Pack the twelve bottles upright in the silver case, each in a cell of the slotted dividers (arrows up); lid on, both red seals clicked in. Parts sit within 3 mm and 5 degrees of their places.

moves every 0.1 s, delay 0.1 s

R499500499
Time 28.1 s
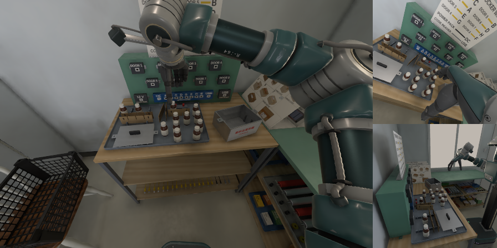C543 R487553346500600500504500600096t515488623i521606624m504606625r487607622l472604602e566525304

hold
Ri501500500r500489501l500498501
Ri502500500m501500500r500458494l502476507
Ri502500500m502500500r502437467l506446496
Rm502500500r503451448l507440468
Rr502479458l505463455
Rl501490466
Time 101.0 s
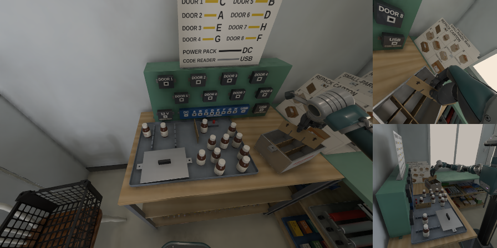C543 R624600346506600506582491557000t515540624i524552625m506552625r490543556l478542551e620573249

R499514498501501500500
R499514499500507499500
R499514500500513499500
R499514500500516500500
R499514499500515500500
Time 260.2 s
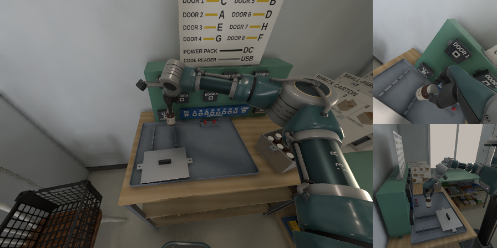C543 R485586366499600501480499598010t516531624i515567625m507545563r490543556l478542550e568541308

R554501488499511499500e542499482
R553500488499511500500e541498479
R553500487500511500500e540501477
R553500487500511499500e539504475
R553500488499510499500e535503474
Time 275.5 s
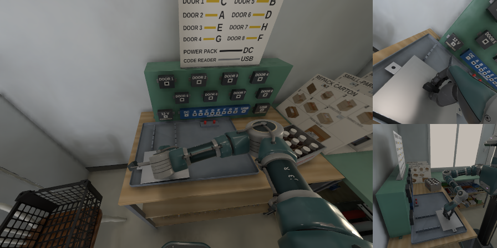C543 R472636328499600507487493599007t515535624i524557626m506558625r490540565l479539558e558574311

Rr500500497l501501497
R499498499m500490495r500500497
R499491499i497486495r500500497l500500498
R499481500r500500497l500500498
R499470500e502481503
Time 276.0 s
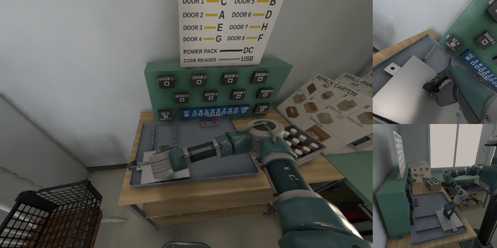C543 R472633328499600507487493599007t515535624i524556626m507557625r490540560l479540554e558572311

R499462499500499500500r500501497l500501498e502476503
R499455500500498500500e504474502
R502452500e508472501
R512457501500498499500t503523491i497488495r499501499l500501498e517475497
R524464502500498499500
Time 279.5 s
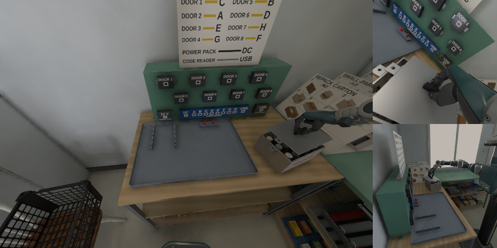C543 R630604349498600507465493593007t516535624i524557626m507557625r490543556l478542551e622558244

hold
hold
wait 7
R498497498
hold
hold
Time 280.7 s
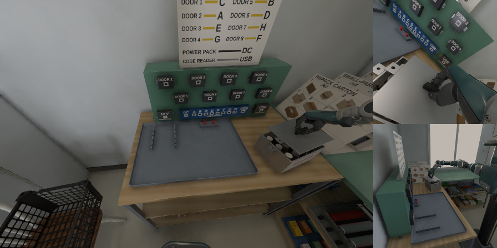C543 R630604349498600506465493594007t516535624i524557626m507557625r490543556l478542551e622558244

hold
R494499496
R489501492
R485502489
R485502489
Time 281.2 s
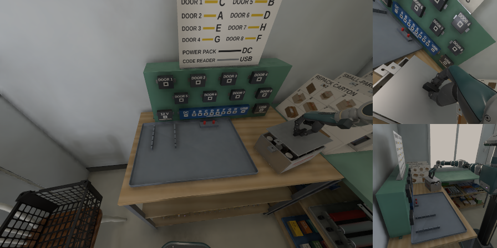C543 R628605347498600506465493594007t516535624i524557626m507557625r490543556l478542551e623558242

R489503492
R494504495
R496503498
Rm498491496
R498498499
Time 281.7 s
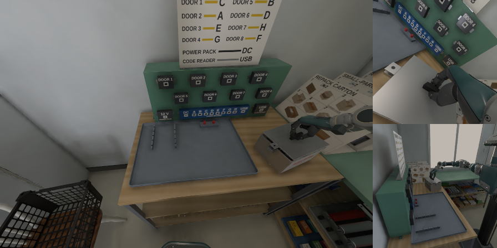C543 R624608345498600506465493594007t516535624i524557626m507557625r490543556l478542551e623558239

hold
R498497498499500500500
hold
hold
R499498499
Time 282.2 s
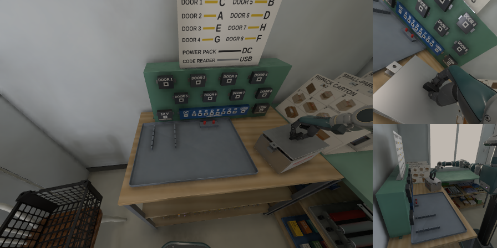C543 R624608345498600505465494594007t516535624i524557626m506557625r490543556l478542551e623558239

hold
hold
Rt503523491m500492497
hold
R498497499501499500500
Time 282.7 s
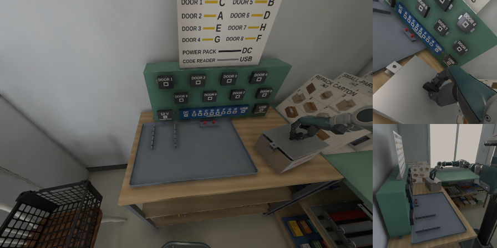C543 R624608345498600505465494594007t516536624i524557626m506557626r490543556l478542551e623558239

R498498499501498500500
R499499498501497499500
R499501498
R498502499
R498502499
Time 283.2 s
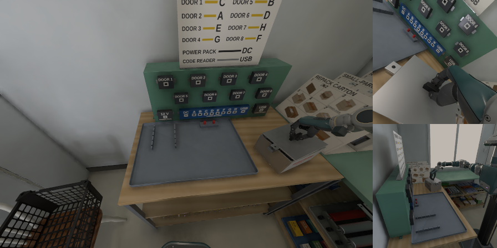C543 R624609345498600507462493592007t516536624i524557626m506557626r490543556l478542551e623558239

R498502499
R499503499
R499503498
hold
hold
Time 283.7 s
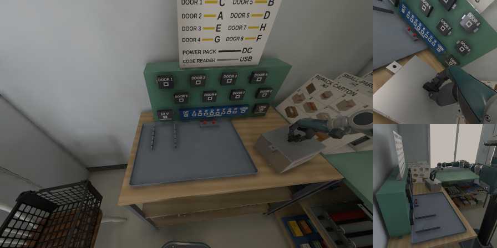C543 R624611345498600507462493592007t516535624i524557626m506557626r490543556l478542551e623558239

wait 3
R498500499t501511497i499493498m500495498
Rt500499500i500499500m500499500
Ri500501500m500501500
Rt500499500i500502500m500502500
Rt500499500i500502500m500503500
Rt500498500i500503500m500503500
Rt500492499i499508499m500507499r500498503l500499503
Rt500491499r500497504
Rt500491500i500504499r500498506l501498506
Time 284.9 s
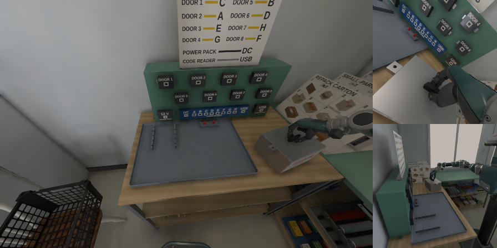C543 R624611345498600507462493592020t515529624i524564626m506564625r490542558l478541552e623559239

Rt500494500r500500504l500499504
Rt500496501r500500502l500500503
Rr500500502l500500502
R499495499500501500500r500500502
R499488499500503500500t499499500r500500502
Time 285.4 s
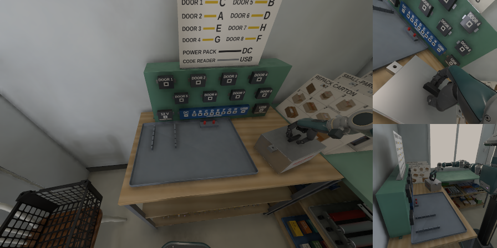C543 R624611345498600506462493592028t515523624i524566625m506566625r490540564l478540558e624559239

R495480501500505500500t500503500r500500502l501500501
R487475505500508500500t500505500
R476477512500510500500t500501500i500504500m500504500
R464485519499512500500t500498500
R456492524499513499500
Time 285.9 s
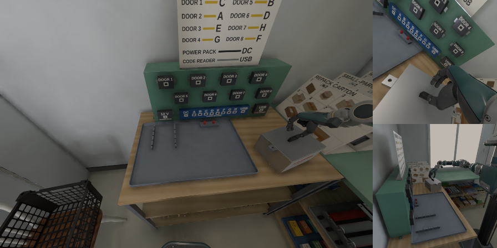C543 R617601349499600506476494597029t515525624i524568625m506569625r490540566l479539559e623558242

R452497526499512499500t500499500
R451499526500512500500e493499532
R451499525500512500500e491498535
R450499525500512500500
R451499526499513500500
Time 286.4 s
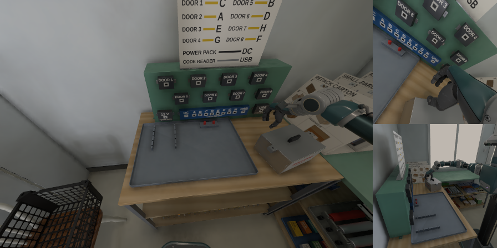C543 R592600363501600505498495600032t515523624i524570625m506570625r490540566l479539559e619558260

R451499526499513500500
R451499525500512500500
R451500525500512500500e472499544
R452502525500513500500e467497545
R451504525499513500500
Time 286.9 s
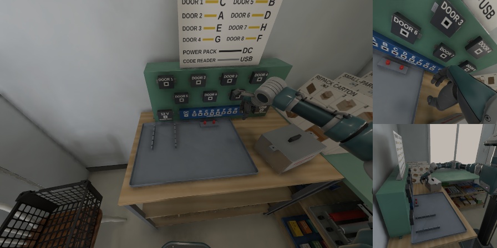C543 R566600377501600503522497598032t515523624i524570625m506570625r490540566l479539559e605557284

R452507525499514500500
R453510525500514500500
R453514524500515500500
R456519522500515500500e447507533
R460525520500516500500e446510527
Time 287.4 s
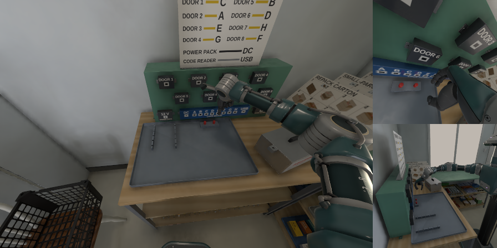C543 R540606391500600501547499588032t515523624i524570625m506570625r490540566l479539559e579560305

R469529516500515500500e451514520
R477532510500512500500e461514513
R486529509500508500500i502505501
R493523507498505500500
R497515505497502500500i503508501
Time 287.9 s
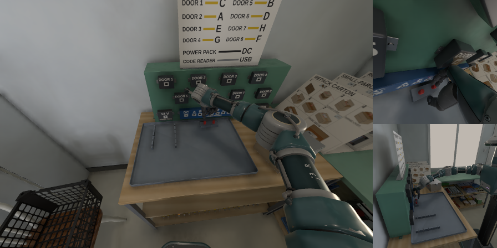C543 R528620398500600503567498574029t515523624i522564625m506570625r490540566l479539559e562566313

R498513505i503511501
Ri504512501
R498510506496498500500i504513501
R499510506i505514501
Ri505515501
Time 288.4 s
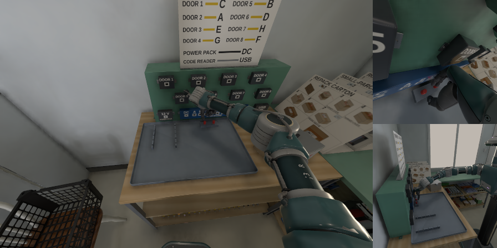C543 R528622399501600504570497572029t515523624i521565625m506570625r490540566l479539559e561567314

Ri506515501
Ri506516501
hold
Ri507516500
Ri507516500
R499513507i508516500
R499519508i508517500
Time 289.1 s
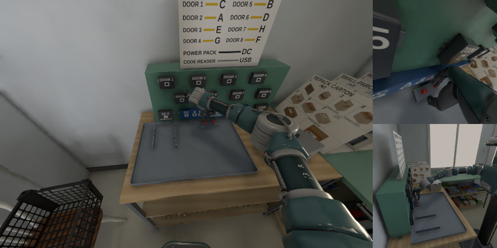C543 R528622399501600505570496572031t515523624i522568625m506570625r490540566l479539559e561568315

R499526508i509516500
R499534509i509515500
R500540509t500505500i504500500m500495500
R499525510i502496500
R498514509t500505500i502496500m500495500
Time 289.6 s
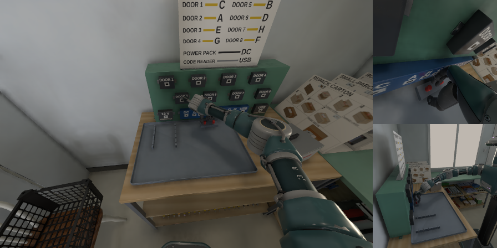C543 R528632399501600506570495571026t515526624i522565625m506568625r490540566l479539559e559573314

Rt500504500i502504501m500495500
Rt500504500m500495500
Rt500504500m500495500
Rt500504500m500495500
Rt500505500i503507501m500495500
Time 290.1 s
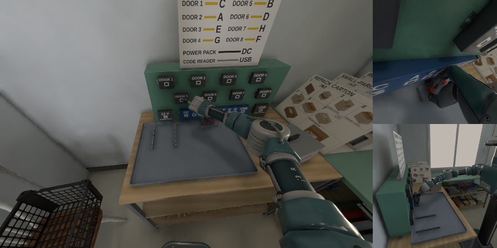C543 R528634399501600504570497571013t515532624i521560625m506560625r490540566l479539559e559573313

Rt499500500m500495500
Rt500499500m500495500
Rm500495500
Rt500505499i503502500m500499499
Rt501511497i503499500m500498498r500500498l500500499
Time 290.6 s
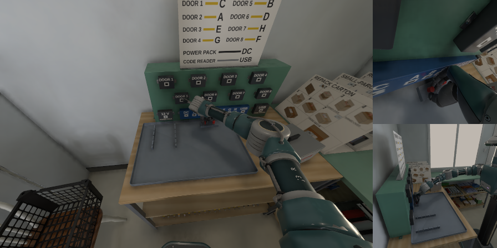C543 R528633399500600504570497571009t515532625i521560625m506553626r490540566l479539559e559573313

Rt501515495i502497499m499496497r500500497l500500497
Rt502515495i502496499r500500497
Rr500500497l501500498
Rr500500497l501501498
Rt502513496r500500497l501501498
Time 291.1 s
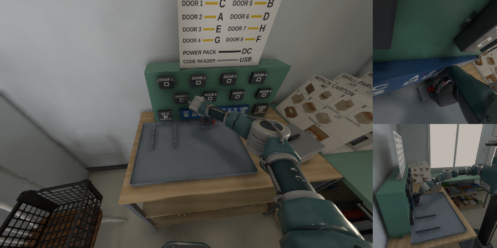C543 R528634399500600504570497571004t514536624i521560625m505550623r490540562l479540556e559573313

Rr500500497l500500498
Rr500501497l500500498
hold
Rr500501498l500501498
hold
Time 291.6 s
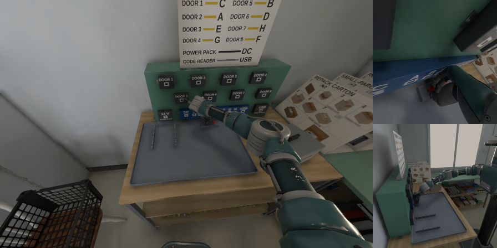C543 R528634399500600504570497571004t514537624i521561626m505550623r490542557l478541551e559573313

hold
Rr499501499l500501499
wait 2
R496503503t501506498i501498499
R497501501t501500500i500499500
R498499500t500499500i500501500m500501500r501500500
R499497498t500498500i500501500m500502500
R499493497t500498500i500502500m500503501
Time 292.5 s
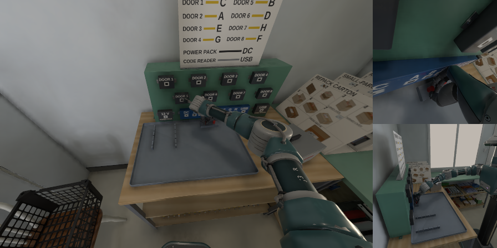C543 R529633397500600502569498572006t514535624i521562626m505550623r490542556l478542551e561573311

R499488495t500497500i500503500m500504501
R499483492t500495500i502506499m500511501r499499504l500498503
R501483489499499500500t500498500i502503499m500508501l500499503
R502488491501501501500t501494500i502506499m501511501l500499503
R501494495503504503500t501494500i501504500m501509501r500500502l501498503e506496499
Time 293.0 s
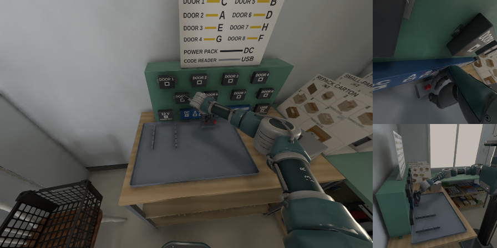C543 R529627393500600501568500573018t514531624i522568625m505560624r490541560l478541554e566570309

R500496498505508505500i501501501r500500502l501498503
R499496498507510507500r500500502l501499503
R499496497508511507500r500500502
R500496497509512507500m500501500r500500502l500500502
R499495497510513507500r500500502
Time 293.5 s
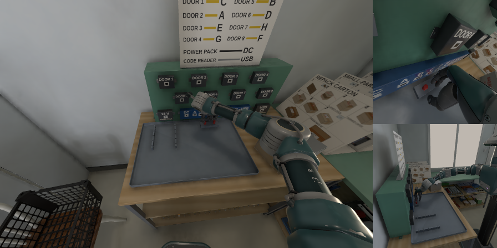C543 R529625393490599514580500560029t515525624i524569626m506569625r490541563l479539558e570570308

R499495497510513507500r500500502l500500502
R499496497510512505500
R499497497509510504500r500499501
R498497498507507503500r500499501
R499498499505505502500
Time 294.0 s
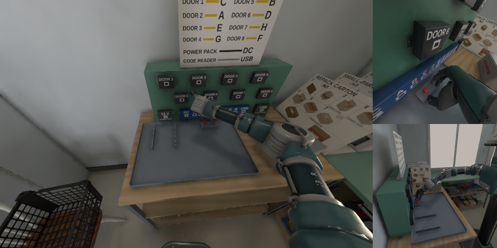C543 R529623392484593534591500542030t515525624i524569626m506569625r490540565l479539560e572573306

R499499499
R499499498501501500500
hold
R499500499
hold
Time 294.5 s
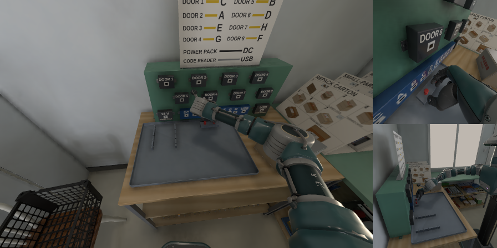C543 R528622392485591537592500539030t515525624i524569626m506569625r490540566l479539560e573574306

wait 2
Rt500498501i500502500m500499500
Rt500491502i499511502m499492496
Rt500479502i496524501m499481479
Rt500470499i494529498m499476461
Rt500473497i494523496m500485459
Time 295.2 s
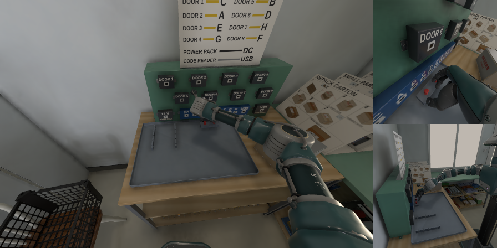C543 R528622392485591537592500539046t515510626i521588628m506553610r490540566l479539560e572574306

Rm500496476
Ri497505498m501500489
Rm501500496
hold
hold
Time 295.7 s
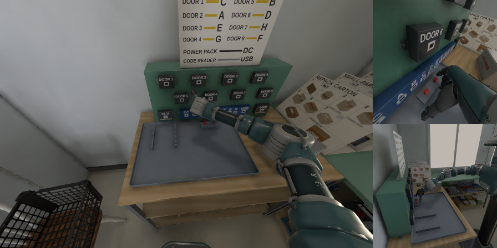C543 R528622392485591537592500539072t515488623i515606623m506544575r490540566l479539560e572574306

hold
R499500500501497499500t500503501i500490502
R499501501501493497500t500508501i500484502
R499502501501491496500t500511501i500483501
R499502501502491496500t500512500i500487500e504497499
R499503501502492496500t500511500i500488500
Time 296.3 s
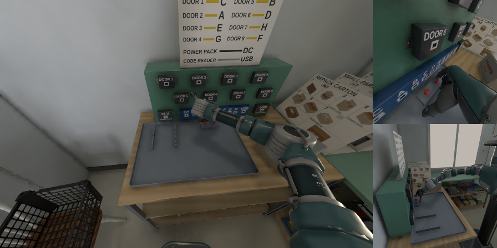C543 R528623393485592537588495548053t515498624i515588625m506544575r490540566l479539560e574573305

R499502502502492496500t500512500i500487500
R499502501501491496500t500513500i500488500
R499502501501491496500t500511500i500495500
R499502501502492497500t500510500i500495500
R499502501502492497500t500509500
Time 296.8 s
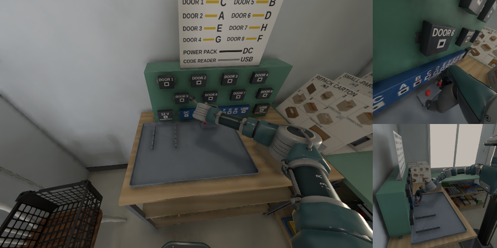C543 R528625395486592537578487561027t515516624i515573625m506544575r490540566l479539560e577573304

R499502502502491496500t500501500i500496500m500500499
R498502502502491496500t501505499i501491498m500500497r500501498l500501498
R499503501501492496500t500503500i500499500m499500500r500501500l501500500
R499502501501492496500t500504500i500498500m500500501
R499502501502492496500t500500501i499504501r500500501l500500501
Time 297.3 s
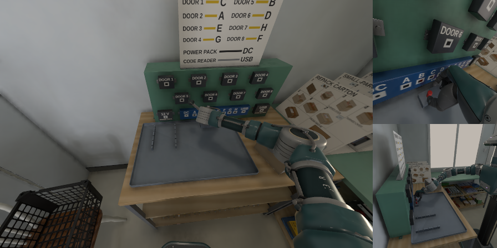C543 R528627396486592538567480572016t515524624i516566625m506544573r490541565l479539559e579574303

R499502501502491497500t500500501
R499502501501492497500t500500499e503498499
R499501501501493497500t500501499i500501500
R499500501501495498500
R499500500501498499500
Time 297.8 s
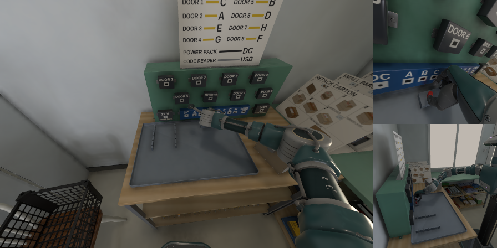C543 R528628397486592538554475580017t515525624i515569625m507544574r490541566l478539560e581573302

hold
hold
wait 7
R500500499
hold
hold
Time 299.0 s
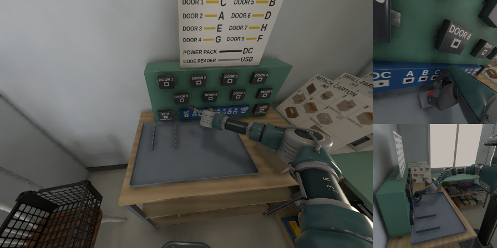C543 R528628397486591538553474581017t515525624i515569625m507544574r490541566l478539560e581573302

hold
R499499499499502501500
R499499499498505502500
R498499499497509504500
R499499498497512505500
R499499498497513506500
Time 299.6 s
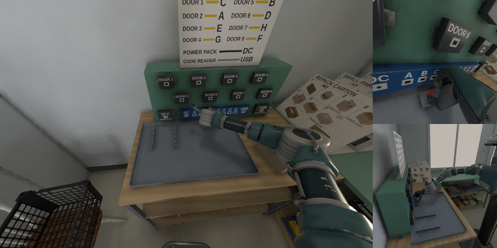C543 R528628397486592537560479577017t515525624i515569625m507544574r490541566l478539560e579574303

R499499498496514507500e489499506
R500499499497515507500
R499499499497514507500
R500500498497513506500
R499499498498512506500
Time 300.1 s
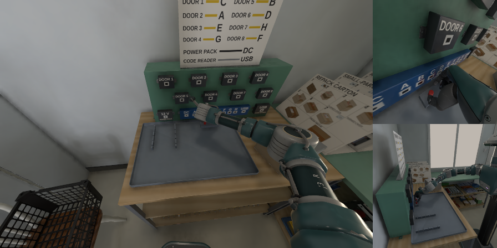C543 R528628397483592535581494558017t515525624i515569625m507544574r490541566l478539560e573574306

R499499499499509504500
R499499499500506503500
hold
R500499499500501500500
hold
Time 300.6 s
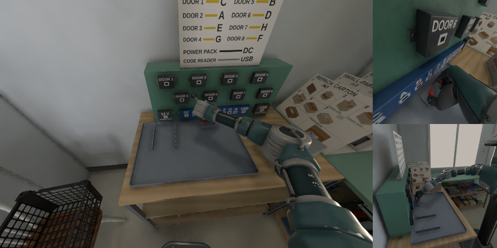C543 R528628397481591536588500547017t515525624i515569625m507544574r490541566l478539560e572575306

R499499499500500500500
hold
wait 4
R499507500
R499514500t500501500i500497500
R499517499t500504500i500495500
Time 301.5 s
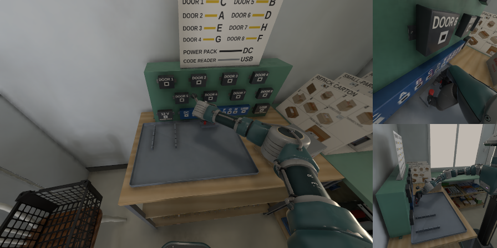C543 R528631397481592536588500547016t515525624i515569625m507544574r490541566l478539560e571577306

R500514499i500495500
R500508499i500495500
Rt500503500i500495500
Ri501495500
R499500499t500503500i501494500
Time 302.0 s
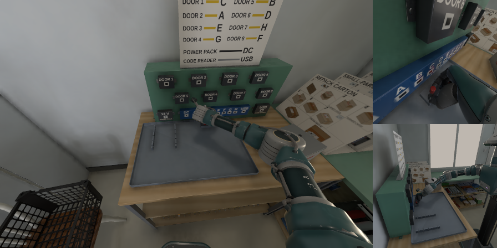C543 R528635397481591536588500547008t515530624i515561626m507544574r490541566l478539560e570579306

Rt500503501i500499500
Rt500503500
hold
Rt500504499i501491498l500500499
Rt500508497i502485495m500500497r500500497l501500497
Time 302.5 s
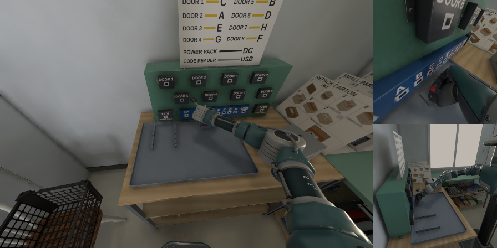C543 R528635397481591536588500547005t516532624i515560626m507544574r490541566l478539560e570579306

Rt501513496i503482494
Rm500500497r500500497l501501497
Rm500500497r500500497l501500498
Rm500500497l500500498
Rm500500497r500500497l500500498
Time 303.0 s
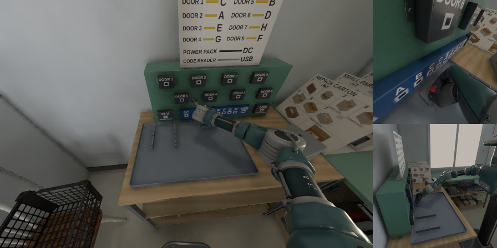C543 R529635397481591536588500547004t516533624i516558626m507544569r490540561l479540555e570579306

hold
R498499499m500500497r500501497l500501498
R498492499e500493502
R498482499m500500497r500501498l500501498
R498470499
R499463499t501509497i502489496m500501497r499501498
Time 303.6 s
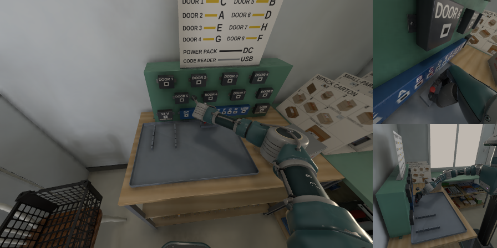C543 R528630397481591536588500547004t515532624i516558626m507544565r490541557l479541552e571576306

R500457499500499500500t500506498i501493498m500501498l500501499
R503455498m499500500r500501500l500501500e507479501
R513458495500499500500i501494498m500499502l500500501e516478496
R524465491500499500500i501493498r500500501
R536474486500498500500
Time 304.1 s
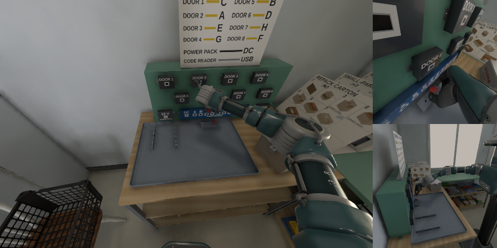C543 R534606395481591536587500549005t515532624i516558626m507544565r490542557l478542552e579565304

R544482483
R548487481500499500500e539495473
R549492481500499500500r500500501e538495470
R549496481500498500500e537496467
R549498481
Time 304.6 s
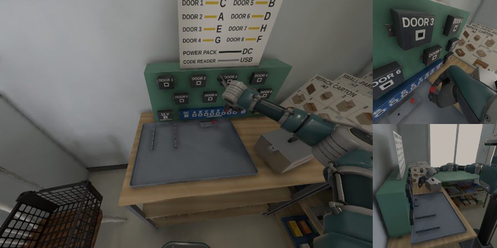C543 R560601386479591535586500551005t515532624i516558626m507544565r490542558l478541552e600562289

R550498481499499500500
R550499480499499500500
R549499480500499500500
R549499481500499500500e522495465
R550499481500498500500
